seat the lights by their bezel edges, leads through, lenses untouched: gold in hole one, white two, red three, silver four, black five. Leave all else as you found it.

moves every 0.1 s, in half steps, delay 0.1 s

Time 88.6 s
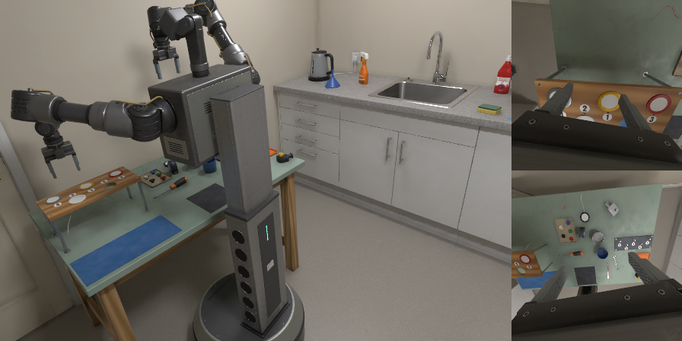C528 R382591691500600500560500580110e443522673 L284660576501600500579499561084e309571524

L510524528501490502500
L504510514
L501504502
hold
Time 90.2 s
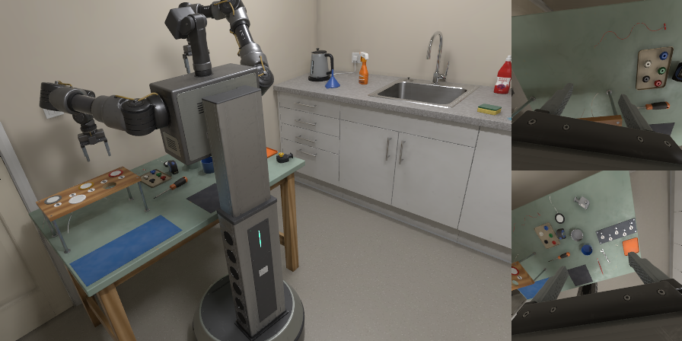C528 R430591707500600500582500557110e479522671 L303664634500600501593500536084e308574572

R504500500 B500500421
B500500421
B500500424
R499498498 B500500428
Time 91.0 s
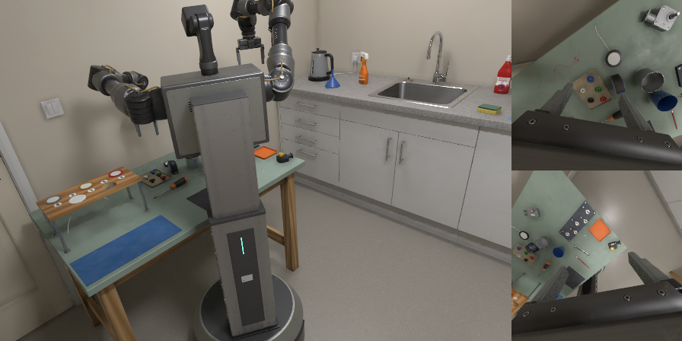C528 R492591705500600500598500520110e525522652 L347664686500600501600500497084e328574629

B500500471
R496500500 B500500484
R495498498 L496500495
hold
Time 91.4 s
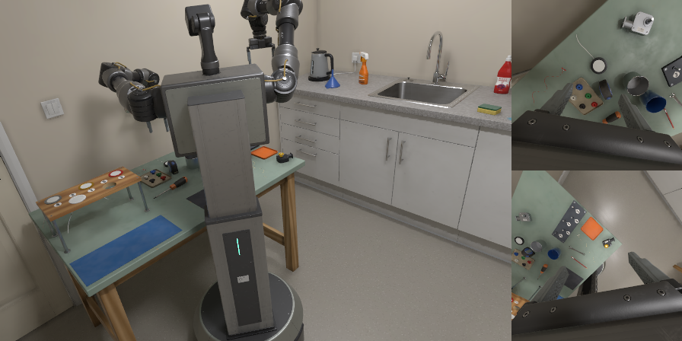C528 R498591703500600500599500516110e530522648 L352664691500600501600500493084e332574636

hold
hold
hold
hold
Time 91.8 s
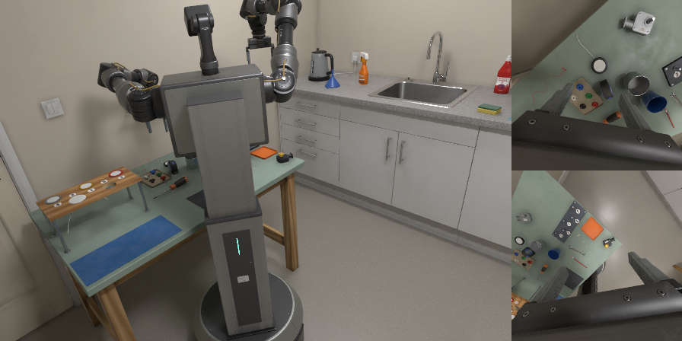C528 R498591703500600500599500516110e530522648 L351664691500600501600500493084e332574636

hold
hold
L501518502
L504540505
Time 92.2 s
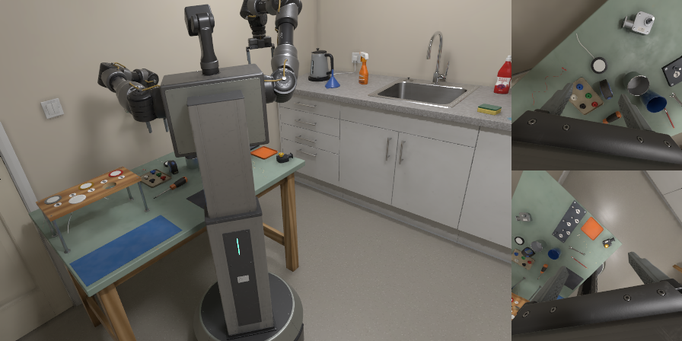C528 R498591703500600500599500516110e530522648 L352666691500600501600500493084e332574636

L506570508
L507590510500502500500
L507604510
L507608510500502500500
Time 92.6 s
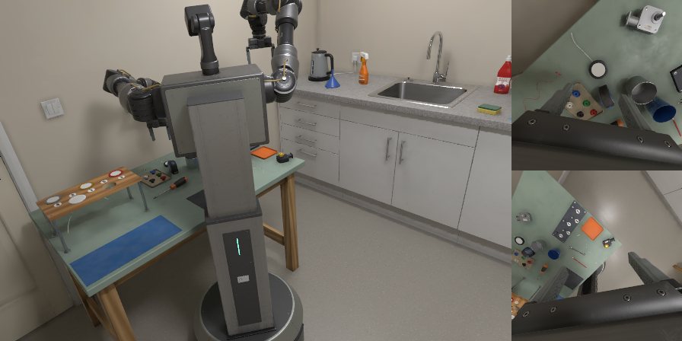C528 R498591703500600500599500516110e530522648 L353682693500600500600500492084e336585640

L508608508
L507602506
L504582505
L502562504
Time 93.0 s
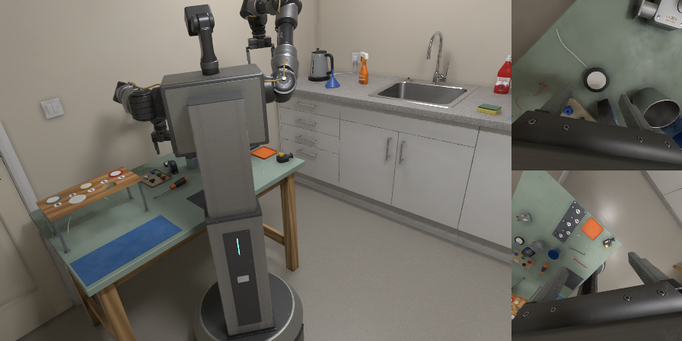C528 R498591703500600500599500516110e530522648 L354703694501600500600499492084e342600643

L501538502
L501520502
L500508500
hold
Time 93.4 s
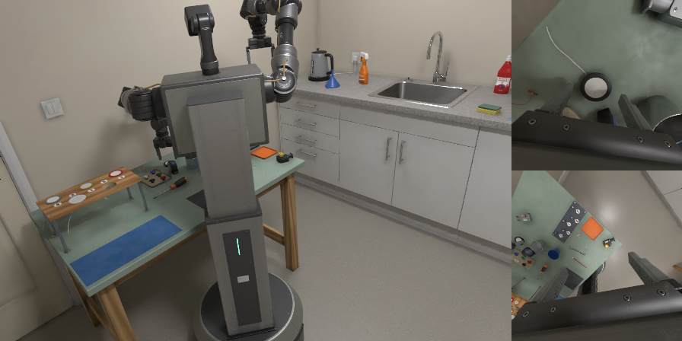C528 R498591703500600500599500516110e530522648 L354708694501600500600499492084e344604643

hold
L500500500
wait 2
L500508500500500500497
L499518498498502501493
L499526498
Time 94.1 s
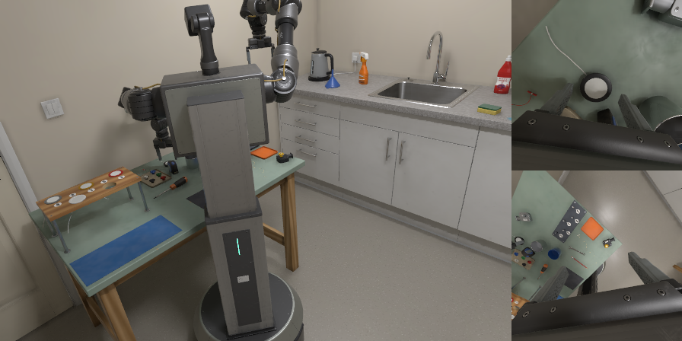C528 R498591703500600500599500516110e530522648 L354709694500600500600500491077e345605643

L500524500
L498520501
L498512501
L499508498501500502500
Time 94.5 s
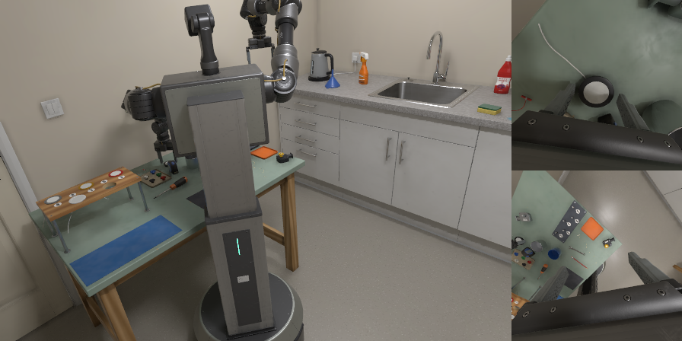C528 R498591703500600500599500516110e530522648 L354714694500600499600500491077e348609644

hold
hold
hold
L500500500500500500476
hold
